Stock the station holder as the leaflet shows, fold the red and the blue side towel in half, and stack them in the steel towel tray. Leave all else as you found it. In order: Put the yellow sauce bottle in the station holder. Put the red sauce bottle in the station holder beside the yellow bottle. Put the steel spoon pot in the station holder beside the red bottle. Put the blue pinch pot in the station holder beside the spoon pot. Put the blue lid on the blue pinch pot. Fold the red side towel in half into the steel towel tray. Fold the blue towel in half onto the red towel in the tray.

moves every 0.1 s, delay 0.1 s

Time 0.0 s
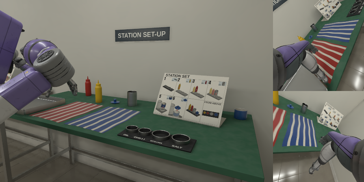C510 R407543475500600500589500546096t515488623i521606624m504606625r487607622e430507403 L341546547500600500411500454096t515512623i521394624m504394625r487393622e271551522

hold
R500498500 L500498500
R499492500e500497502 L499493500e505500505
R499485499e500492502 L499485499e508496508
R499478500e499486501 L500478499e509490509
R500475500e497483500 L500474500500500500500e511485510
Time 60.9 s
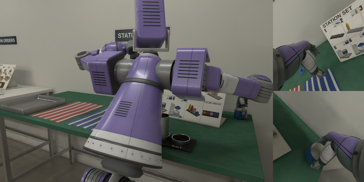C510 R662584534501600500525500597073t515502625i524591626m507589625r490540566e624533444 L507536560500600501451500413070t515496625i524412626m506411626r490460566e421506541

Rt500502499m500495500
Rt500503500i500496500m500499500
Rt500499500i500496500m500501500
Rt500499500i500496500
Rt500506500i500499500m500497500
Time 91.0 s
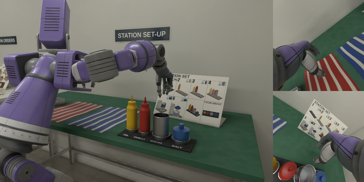C510 R526540485501600500562499578037t515521625i524572626m506573625r490540566e468504407 L419553594500600500448500414070t515496625i524412626m506411626r490460566e334509600

R470499546500497501500 L542501482500501500500e550497505
R469507547 L530499487e533496502
R469510547501498500500 L518499493e520498500
R469511547501498500500 L507500497
R470511546501497500500 L502500499
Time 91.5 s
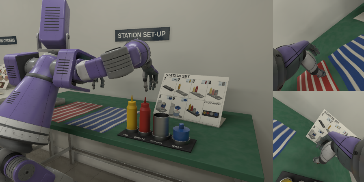C510 R511542510500600500559500580037t515521625i524572626m506573625r490540566e481503417 L432554587500600500448500415070t515496625i524412626m506411626r490460566e351508600

R469512547
R470512546500498500500
R470512547500497500500
R470511547
R470511546501498500500
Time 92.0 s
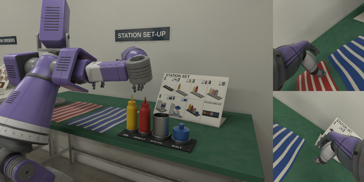C510 R497548534500600500556500583037t515521625i524572626m506573625r490540566e501514441 L432554587500600500447500415070t515496625i524412626m506411626r490460566e351508600

R469511546501498500500e519531568
R473511541500498500500e512524559
R476508535500498500500
R483506525500498500500
R490504515
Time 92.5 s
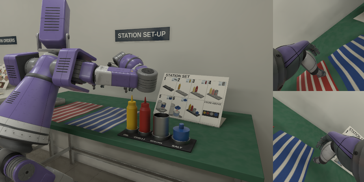C510 R484553554500600500553500585037t515521625i524572626m506573625r490540566e507526470 L432554588500600500447500415070t515496625i524412626m506411626r490460566e351508600

R496502507
hold
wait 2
B499501500
B497504500
B494508500
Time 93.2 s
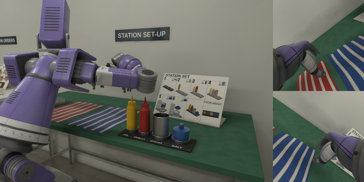C510 R483554556500600501553499585037t515521625i524572626m506573625r490540566e507527472 L432554587500600500447500415070t515496625i524412626m506411626r490460566e350508600

B491513500
B488518500
B485521500
B482525500
B479529500
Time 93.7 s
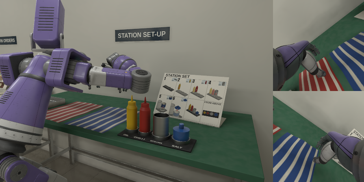C510 R473554555500600500553500585037t515521625i524572626m506573625r490540566e496527471 L422554587500600500447500415070t515496625i524412626m506411626r490460566e339508599

B477532500
R498499500 B475534500
B473537500
B473538500
B472540500
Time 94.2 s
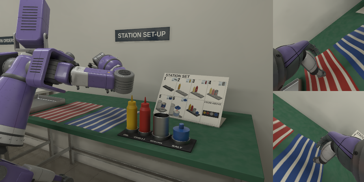C510 R452554552500600501553499585037t515521625i524572626m506573625r490540566e474527468 L401554584500600500447500415070t515496625i524412626m506411626r490460566e317508597

B472540500
B471540500
B471540500
B472539500
B474537500
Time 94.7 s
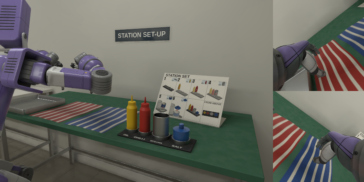C510 R427554550500600501553499585037t515521625i524572626m506573625r490540566e449527466 L376554582500600500447500415070t515496625i524412626m506411626r490460566e292508594

B475536500
B476533500
B478530500
B481526500
B484523500
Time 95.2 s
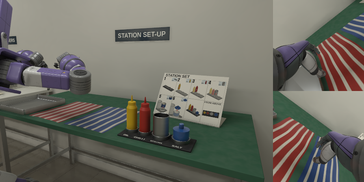C510 R406553548500600501553499585037t515521625i524572626m506573625r490540566e428527464 L354554580500600500447500415070t515496625i524412626m506411626r490460566e272508592

B487519500
B490514500
B493510500
B496505500
hold
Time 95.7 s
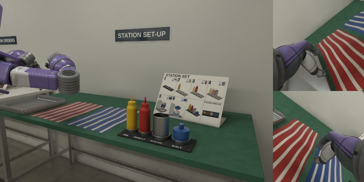C510 R396554547500600501553499585037t515521625i524572626m506573625r490540566e420527463 L345554579500600500447500415070t515496625i524412626m506411626r490460566e263508592

hold
hold
hold
hold
Li500499500m500501500
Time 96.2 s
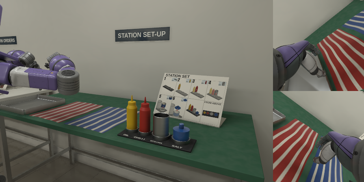C510 R396554547500600501553499585037t515521625i524572626m506573625r490540566e420527463 L345554579500600500447500415070t515496625i524412626m506411626r490460566e264508592

Lt500503500i498494500m499513497
Lt501509500i495489500m499535480
Lt501514499i494486498m500540462
Lt501513498i494490497m501528459
Lt500507498
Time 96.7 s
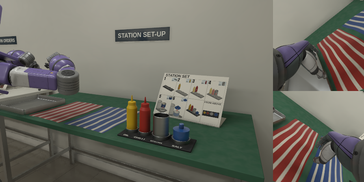C510 R396554547500600501553499585037t515521625i524572626m506573625r490540566e420527463 L345554579500600500447500415068t515507624i518398625m505451596r490460566e264508592

Li498498499
Li499499500m500501494
Lt500501500m500500495
Ri499501500
Rt500494501i498508502m500493497
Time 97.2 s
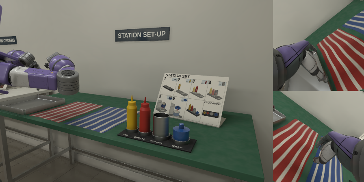C510 R396554547500600501553499585037t515521625i524572626m506573625r490540566e420527463 L345554579500600500447500415072t515512623i515394623m506457575r490460566e264508592

Rt500483501i496520501m499479482
Rt500474499i494524499m500472462
Rt500474498i494523497m500482462
Ri495514497m501494472
hold
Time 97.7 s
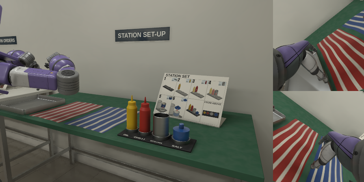C510 R396554547500600501553499585067t515491624i517602625m505545584r490540566e420527463 L345554579500600500447500415072t515513623i515394623m506457574r490460566e264508592

Rm501499494
Rm500499497
hold
R500501501t500509501i500497501 L501501501t500490502i500510502
R501504503t500514502i500491502 L502504503t500485502i500516502
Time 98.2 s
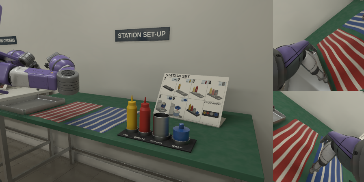C510 R396554547500600501553499585071t515489623i515605624m506544575r490540566e420527463 L345554579500600500447500415072t515512623i515395624m506457574r490460566e264508592

R503510507t500516501i500489501 L504510506t500484501i500516501
R505518513t500512500i500488500 L508518510t500488500i500511500
R507526519t500505500i500489500 L512526515t500497500i500505500
R510533524t500503500i500495500 L516533520t500497500
R512538527500499500500t500503500 L518538524e509519500
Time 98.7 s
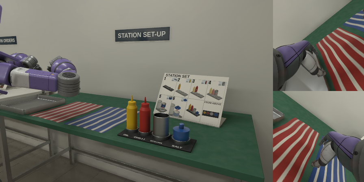C510 R399562553500600500553500585044t515507624i515588625m506544575r490540566e419532467 L349562584500600500447500415044t516494625i515414625m506457574r490460566e266515592

R513540530t500508500i500496500m500500498r500500499 L519541525e512520499
R512541529t501500500i500499500m501500500r500501500 L518541524501499500500e514521498
R510541526t500498500i500499500 L516541521e514523497
R508537519m500500501r500500501 L513537517e510519497
R504531510 L507531509500500499500
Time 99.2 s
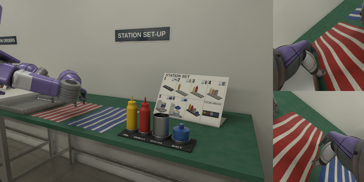C510 R405583567500600500552500585040t515509624i515586625m507544574r490541566e416542475 L358583595499600500448500414042t516492625i515415625m506457574r490460566e273525590

R502524503 L502523503
R500516500 L500516500
R500509500 L500510500
R500504500
Lt500501500
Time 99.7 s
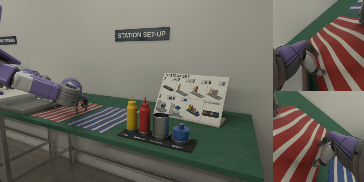C510 R406592568500600500552500585041t515508624i515586625m506544575r490540566e415545475 L360592597500600500448500415042t515492625i515415625m506457574r490460566e273529590

R500501500 Lt500497500i500505500
Lt500492500i501509500m500500497r500500497
Rt501500500 Lt500491500i501510500
Lt500493500m500500497r500500497
R500502500t501504500i500496500 L499502500t500491499i500510499m500500497r500500497
Rt500505500i500495500 Lt501487498i501513498m500500497
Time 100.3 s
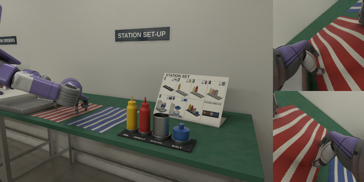C510 R406592568500600500552500585041t515508624i515585625m506544575r490540566e415545475 L360592597500600500448500415033t515486625i515422626m506456571r490460563e273529590

Ri500495500 Lt501487498i501513498m500500497r500500497
Ri500495500 L500502500t501488498i501511498m500500497r500499497
Rt501505500i500495500 Lt500490499i500508499m500500497
Ri500495500 Lt500490499i500506499m500500497r500499497
Ri500495500 Li500505500m500500497r500499498
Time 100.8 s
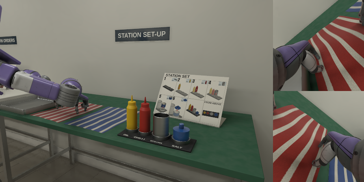C510 R406592568500600500552500585037t514510624i515579625m506544575r490540566e415545475 L360592596500600500448500415012t515475623i516438623m506456566r490459558e273530590

Rt500505500i500495500 Lt500503501i499493502m500500501r500500501
Ri500495500 Li499497502m500500510r500502509
Rt500505500i500494500 Li499499502
Ri500494500 Lt500504501
R500500500t501505500i501493500 L500500500i500502501
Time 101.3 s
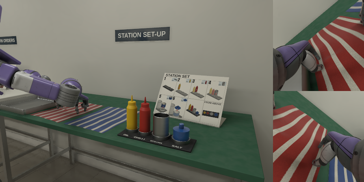C510 R406592569500600501552499585033t514512624i515576626m506544574r490540566e415545475 L360592596500600500448500415012t515474624i516439625m506457573r490460565e273530590

Rt501505500i501493499 Li500504500
Rt500505500i500492499 Li501505500
Rt500505500i500494500 Li501506500
Li501506500
Rt500505500i500495500 Li501508499
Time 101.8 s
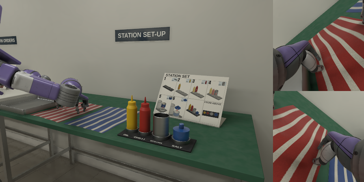C510 R406592569500600500552500585023t515518624i515568626m506544574r490540566e415545475 L360592597500600500448500415012t515476624i516442627m506456574r490460566e273529590

Rt500505500i500493500 Lt500497500i501506499
R500501500t500505500i500493499 Lt500491499i501510497m500500499r500499499
Rt500505500i501492499 Lt500496500i501506498m500500501r500500501
Rt500505500i501492499 Lt500495500i501506498r500500501
Rt500505500 Lt500496501i500501500m500500501
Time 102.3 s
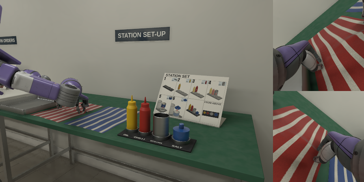C510 R406592569500600500552499585014t515524625i515562626m506544574r490540566e415545475 L360592596500600500448500415002t515471624i517451624m506457574r490460566e273530590

Rt500505500i501494500 Lt500495500
Rt500505500i501494500 Lt500493500i500501500
Rt500505500i501493500 Lt500492499
Rt500506500i501491499 Lt500494500
Rt500506500i501490498 Lt501492498i501505498m500500499r500500499
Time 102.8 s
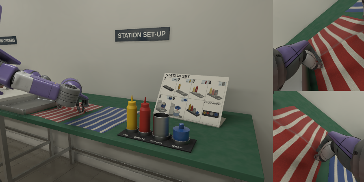C510 R406592569500600501552499585004t515532625i516557627m506544574r490540566e415545475 L360592596500600500448500415000t515466625i517452624m506457575r490460566e273529590

Rt500505500i501491498 Lt501487496i502510496m500500497r500500497
Rt500506500 Lt501484494i502513494
Rt500507499 Lm500500497r500500497
Rt500508499 Lm500500497r500500497
Rt500510499 Lm500500497r500500497
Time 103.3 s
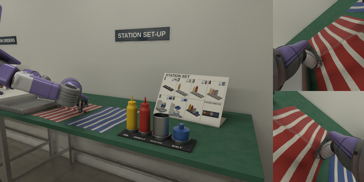C510 R406592568500600500552500585000t515535626i517547624m506544575r490540566e415545475 L360592596500600500448500415000t515463624i520455624m506456571r490460563e273530590

Rt501508498i501496499 Lm500500497r500500497
Rt501514496i501492497m500500498r500500498 L501501501t502486496m500500497r500499497
Rt502518493i503487494m500500497r500500497 Lm500500497r500499497
Rt502518493m500500497r500500497 Lm500500497
Rm500500497r500500497 Lt502486495m500500497r500499498
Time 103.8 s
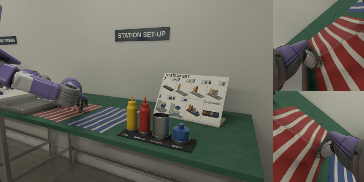C510 R405592568500600500552500585000t514538625i517547624m506544572r490540564e415545475 L360592596500600500448500415000t514463625i520455624m506456566r490459558e273530590

Rt502517494m500500497r500500497
Rm500500497r500500497 Lm500499498r500499499
R501497501m500500497r500500497 L500498501r500499499
R502492501m500500497r500501497 L500492501m500499499
R501482501m500500497r500501497 L501482501
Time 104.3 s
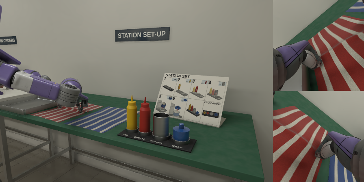C510 R406591569500600500552500585000t514538625i517547624m506544568r490540559e415544475 L360591597500600500448500415000t514463624i520455624m506455563r490457556e273529590

R500474501m500500497 L501474500
R500474501m500500497r500501498 L500474500
R501481501m500501498 L500481500t502487496i499507497r500499500
R501489500r500501499 L500490500t501496499i498499500
Ri502490496m500501499r500501500 L500496500i499499500m500500502r500500502
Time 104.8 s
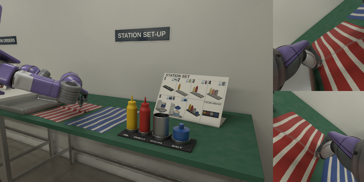C510 R406581569500600500552500585000t514538625i517547624m506544563r490542556e416541476 L360581597500600500448500415000t514462624i519453624m506455563r490457555e273524591

Rt502511497i501495499m500501498r500501499 Lt501497499m500501503r500502503
Rt501506498i500499500m500500501r500500501 Lm500501504r500502503
Rt501503499i500501500m500499504r500499503 Lr500501503
Rt501502499i500503500m500498507r500498506 Lm500500502
Rm500499507r500498506
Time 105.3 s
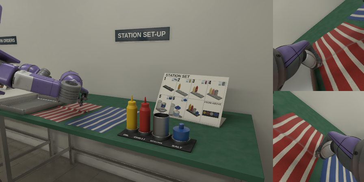C510 R406580569500600500552500585000t514538625i517549625m506544565r490542558e417541476 L360580597500600500448500415000t514463624i518451625m506456567r490458560e273524591

Rm500500506r500499505 Lm500500501
Rt501504498i500501500
Rr500500502
Rt501505499i500501500r500500501
Rt501507499i500500499m500500499r500500499
Rm500500498r500500498
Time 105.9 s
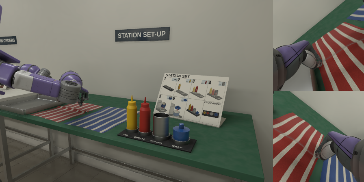C510 R406580569500600500552500585000t514537625i518548624m506544572r490541564e416541476 L360580597500600500448500415000t514463624i518451625m506456568r490458560e273524591

Rt501505498i500502500
Rt501503499i500504501m500500501r500500501
Ri500503501
Rt501505498i500502500
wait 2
Rt501506499i500500499m500500499r500500499
Rm500500498r500500498
Ri500501500m500500497
Rt501504498i500503500m500500499 Lt501496499
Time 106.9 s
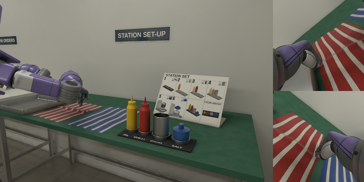C510 R406580569500600500552500585000t514538625i518548625m506544570r490541562e416541476 L360580597500600500448500415000t514463624i518451625m506456568r490458560e273524591

Rt501503499m500500501r500500501
hold
Rt501505499i500501500 Li500502499
Rr500500499
Rt501504498i500502500m500500499r500500499
hold
Rt500500499i499506501m500499500r500500501 Lt501501500i499498501m500500501r500501501
Rt500486501i498521503m500500502r500500502 Lt500513501i498483503m500500503r500501503
Rt501472501i498532503m500500504r500500503 Lt500526501i497474502m500500505r500501505
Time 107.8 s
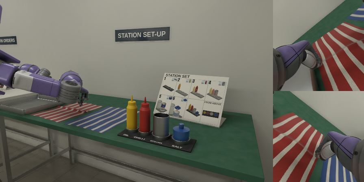C510 R406580569500600500552500585000t514536624i518550625m506543571r490541563e416541476 L360580597500600500448500415000t515463624i517449626m506456568r490459561e273524591

Rt500472500i498532501r500500503 Lt500526500i498474500m500500505r500501505
Rt501482499i499526498 Li499479498r500500503
Rt500493499i499517497
hold
Ri500500498
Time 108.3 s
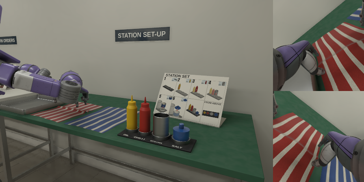C510 R406580569500600500552500585044t514507624i515588627m506544574r490541566e416541476 L360580597500600500448500415040t515491624i515416626m506456574r490460566e273524591

Rt500501500i500497499
hold
Ri500499500
Ri500499500
R499502500 L500502499
R498507501 L501506499e501499500
R497513501 L502513498
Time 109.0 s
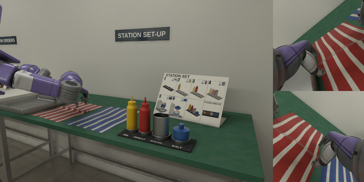C510 R406581569500600500552500585042t514508624i515586625m506544574r490541566e416541476 L360581596500600500448500415041t515491624i515415625m506456574r490460566e273524591

R496519501 L503518498
R496522502500499500500 L503522497
R497521502 L503520498
R498516501 L502516499
R499511500 L501511500
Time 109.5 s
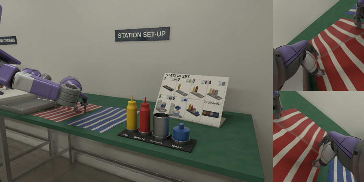C510 R404591570500600500551500586042t514508624i515586625m506544574r490541566e415546476 L361591595500600500448500415041t515491624i515415625m506456574r490460566e275529589

R500506500 L500507500
hold
Rt501501500
hold
Lt501499500i500501500
Rt501506500i500495500 Lt501494500i500505500
hold
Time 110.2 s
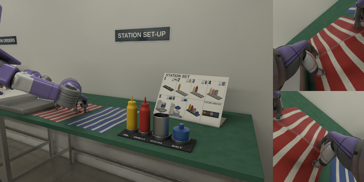C510 R404592570500600500551500586042t515508624i515585625m506544574r490541566e414546476 L362592595500600500448500415040t514491624i515415625m506456574r490460566e275530589

hold
R500502500i500495500 Li500505500
Rt500505500i500495500 Li500505500
Lt500496500
Ri500495500 Lt500496500i500505500
Rt501505500i500495500
Ri500495500 Li500505500
Rt500505500i500495500 Lt500496500
Rt500505500i500495500 Li501505500
Rt500505500i500494500 Lt501496500i501505500
Rt500505500 Li501505500
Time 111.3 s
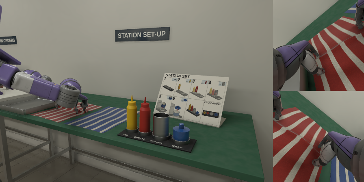C510 R404592570500600501551499586032t515513624i515577626m506544574r490541566e414546476 L362592595500600500448500415034t515487625i515420626m506456574r490460566e275530589

Rt500505500i500493499 Lt500495500i500505500
Lt500500499i500505500
Rt500505500i500494500 Li500505500
Ri500495500 Lt500501500i500506500
Rt500505500i500495500
Rt500505500i500494500 Li500506500
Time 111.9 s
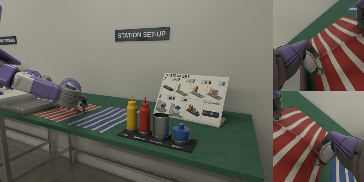C510 R404592570500600501551499586027t514515624i515571626m506544574r490541566e415546476 L362592596501600501448501415033t515487624i514422626m506456574r490460566e275530589

Rt501506500i501493500 Li501507499
Ri501492500 Lt500498500i501504499
Rt500506500i500497499 Lt500493500i501508499m500500499r500500499
Rt500505500 Lt501488499i502511498m500500497r500500497
Rt500505500 Lt501486498i502513498
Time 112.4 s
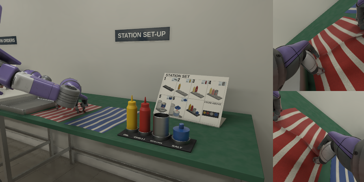C510 R404592570500600501551499586020t515521625i515569626m506544574r490541566e414546476 L362592595500600500448500415029t515485624i515427625m506456573r490460566e275530589

Rt500505500 Lt501486498i501511498m500500497r500500497
Rt500505500 Lt501488498i500507499m500500497r500500497
Rt500506500 Lt501490498i500506499m500500497r500500497
Rt500507499 Lt500491498i500505499m500500497r500500497
Ri501496499 Lt500493499i500505499m500500497r500499497
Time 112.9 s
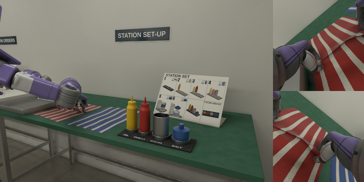C510 R404592570500600500551500586017t515524625i515567625m506544574r490541566e415546476 L361592595500600500448500415007t516470622i517442623m507456568r490460561e275530589

Rt501511497i501491498m500500498r500500498 Lt500494499i500504499m500500497
Rt501516496i502487497m500500497r500500497 Lt500494499i500504499m500500497r500499498
Rm500500497r500500497 Lt500494499i500504499r500499498
Rm500500497r500500497 Lt500494499m500499498
Rt500506499i500496499m500500497r500500497 Lt500494499i500504500r500499499
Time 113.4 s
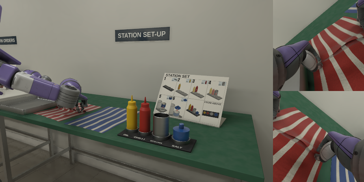C510 R404592570500600500551500586000t516537622i517556623m506544571r490541563e414546476 L361592595500600500448500415001t516467622i517446622m507456564r490458557e275530589

Rm500500497r500500497 Lt500494499
Rt501505499i501495499m500500497r500500497 Lt501493499i501505499
Rt501506498m500500497r500501497 Li501505498
Ri501494498m500500497 Lt500493498i501506498
Rt501507498m500500497r500501498 Lt500492498
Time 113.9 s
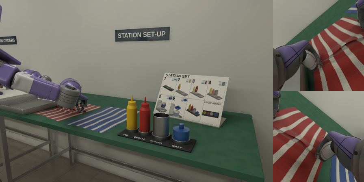C510 R404592570500600500551500586000t516538622i517556623m506544566r490541558e414546476 L361592595500600500448500415000t516465623i517448623m507455563r490457556e275530589

Rr500501498
Ri501493498m500501498
Rr500501499 Li501506498
hold
Rt501507498
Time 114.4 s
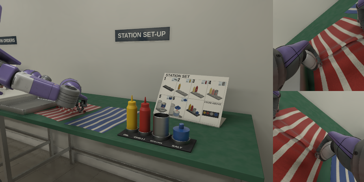C510 R404592570500600500551500586000t515539623i516555624m507545563r490543556e414546476 L362592595500600500448500415000t516463622i517449623m507455563r490457556e275530589

Lt500494498
Ri501492498 Li501506498
hold
Rt501508498i501492497
Ri501492497 Lt500493498
hold
Rt501509497
Ri502491497 Li501506498
hold
R500500500 L499501501
R500495500e502494501 L499497501t500492498
R500487500 L500489501i501506498
R500477501500501500500 L500479500
R500472500 L500473500t500492498i501507498e501484502
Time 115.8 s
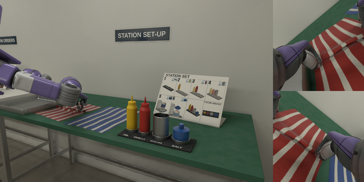C510 R404587570500600500552500586000t516540623i517554624m507545563r490543556e415544476 L361587596500600500448500414000t516462623i517448624m507455563r490457556e275528590

R500477500499500500500 L500478500i501508497e500485502
R500485500 L500486500t500492498
L500494500i501509497
L500498500t501491497
R500500500
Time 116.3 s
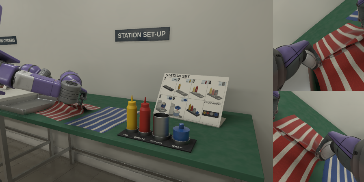C510 R404580570500600499552501586000t516540623i517554624m507545563r490543556e416541478 L361581596500600500448500415000t516460623i517450624m507455563r490457556e274524590

Li502508497
Lt499503501i499497501m500501508r500502507
Lt500499502i500500501m499501512r500503510
Li499500501
Lt500496500
